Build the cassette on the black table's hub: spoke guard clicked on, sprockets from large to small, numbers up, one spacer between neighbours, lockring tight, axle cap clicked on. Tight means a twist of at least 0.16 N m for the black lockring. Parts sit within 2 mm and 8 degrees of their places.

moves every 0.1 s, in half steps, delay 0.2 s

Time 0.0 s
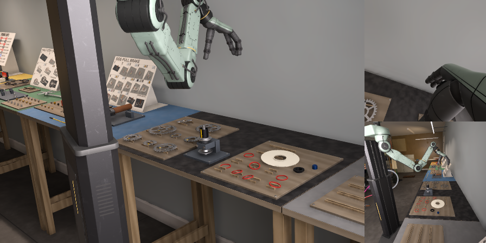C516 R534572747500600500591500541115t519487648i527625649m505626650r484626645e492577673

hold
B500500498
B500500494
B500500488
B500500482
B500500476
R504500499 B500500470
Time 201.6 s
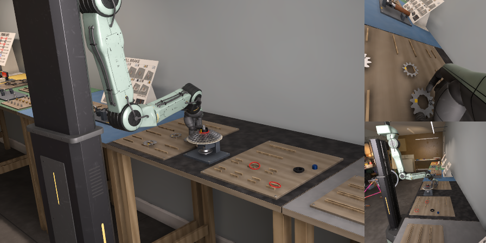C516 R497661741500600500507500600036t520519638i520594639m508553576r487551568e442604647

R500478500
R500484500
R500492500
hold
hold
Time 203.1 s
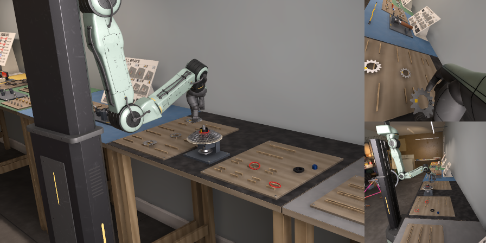C516 R502633724501600501496499600036t520519638i520594639m508554575r487551567e443604645

R524486424497484503500
R525496426496484501500
R523500433498484501500
R517506445498486501500
R513514459498488501500
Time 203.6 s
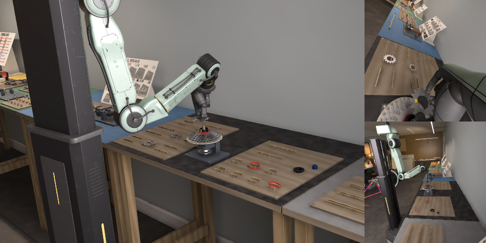C516 R508628705500600501481499598036t520519638i520594639m508554575r487551567e446604644

R509522478498490501500
R504526492497492499500
R499522498
R498516501498498501500
hold
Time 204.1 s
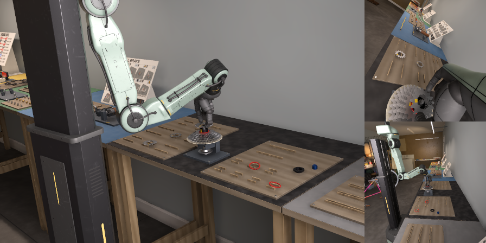C516 R511633697500600501471499596036t520519638i520594639m508554575r487551567e448604643

hold
hold
R500504500
R499506498499502498500
R499504498
R500502500
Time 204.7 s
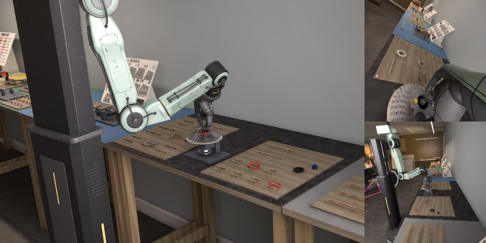C516 R511634697500600500471500596036t520519638i520594639m508554575r487551567e448604643

R500504500
R500504500
R500504500
R500506500
hold
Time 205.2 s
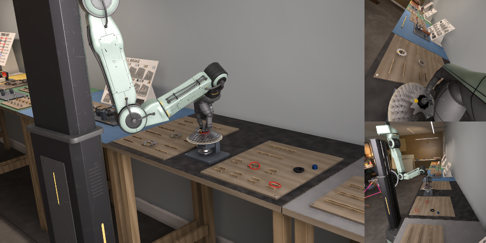C516 R511635697501600500472500596036t520519638i520594639m508554575r487551567e447604643

hold
hold
R500506500
R500510500
R500508500
hold
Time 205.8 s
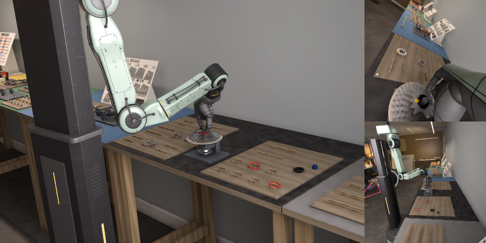C516 R511637697501600500472500596036t520519638i520594639m508554575r487551567e446604642

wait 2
Rt500506499m500500501r500500501
Rt500503500i500497500m500499506r500498505
R500498500t500499502i500501502m500498512r500497509
Rt500497502i500502502m500500509r500500508
R500496500i500503501m500500507r500499507
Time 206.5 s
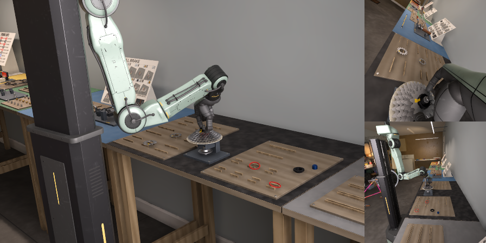C516 R511638697501600500472500596036t520519638i520594639m508554578r487551569e446604642

R500494500
R500492500
R500488500
R500480500i500499500
R500472500
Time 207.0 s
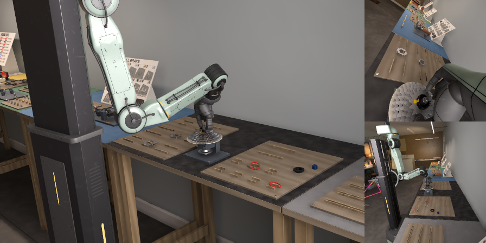C516 R511637697501600500472500596040t520516640i520597641m508553589r487548579e446604642

R500472500
R500478500
R500484500
hold
hold
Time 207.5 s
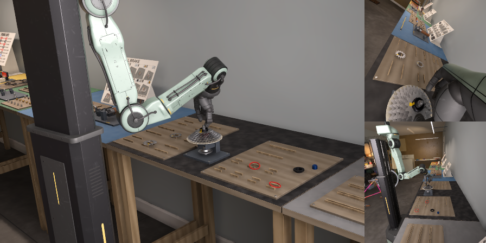C516 R511630697501600500472500596039t520516640i520596641m508552589r487548580e448604643

hold
R512494487502504499500t501504494i501497494
R527490474503510501500t501505492i501495492
R544494455507518502500t501505492i501496492
R560502441509528501500t501504494i501496495
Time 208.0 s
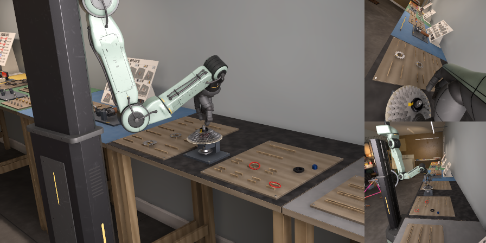C516 R511629697501600500472500596039t520516640i520596641m508553589r487548580e449604643

R566512434510536503500t500501501i500498500
R567524432511540502500t500508500i501492499m500500498r500500498
R565534432512544504500t500501499i500499499m500500501r500501500
R564540435513546506500t500502499i500498499m499500500r500500499
R562544436513546506500t501498498i500503499m500500501r500500501
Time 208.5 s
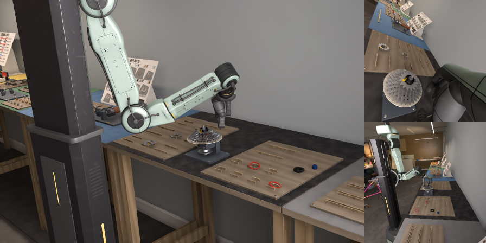C516 R526630683499600508496492600029t521523631i522589632m508553589r487548580e452603639

R562546436511548507500
R560546441512548509500
R557544444512546509500t500499500
R547536452512542509500
R537528461510538509500
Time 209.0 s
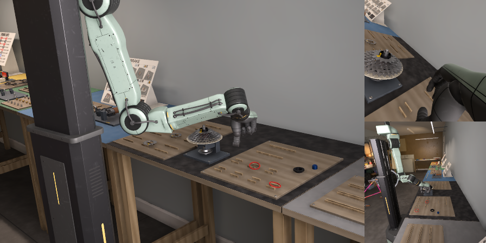C516 R545642664498597523544480587026t522525629i522588630m508552589r487548579e453603635

R526520472508532510500
R516514484505526509500
R506506494503516503500
hold
hold
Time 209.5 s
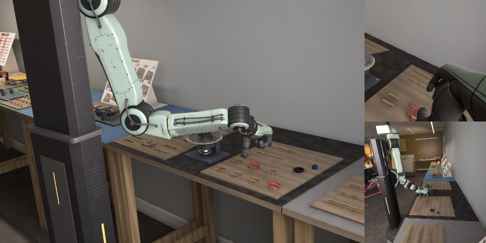C516 R554649655497594534572479566027t522525629i522588630m508552589r487548580e454603632

hold
R501518497
R502534495
R501540496
R501538497498500501500
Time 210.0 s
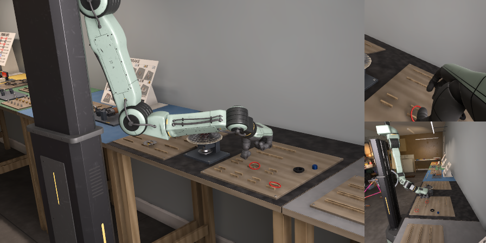C516 R554651654498594534573478564027t522525629i522588630m508552589r487548580e453603633

R500536500
R501532502
R499526503
R499518504
R499512504
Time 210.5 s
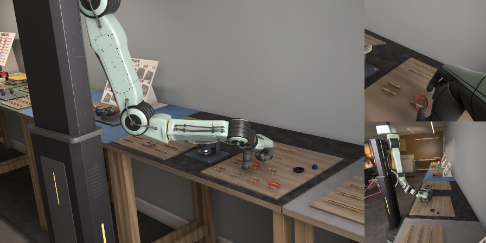C516 R555661654498594533573479564027t522525629i522588630m508552589r487548580e455603632

R499508503
hold
hold
R501504502
hold
Rt500502500i500499500
